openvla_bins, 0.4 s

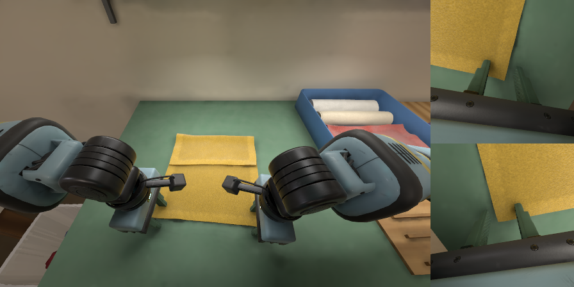R 95 178 373, -10 62 78, 8 -78 62, 40. L -135 168 384, 11 64 77, -8 77 -63, 39. Base. Head 0 48. Camera 414, 0 -67 -74

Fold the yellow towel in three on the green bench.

128 130 130 128 128 128 94 128 130 130 128 128 128 91 128 128 128 128 128
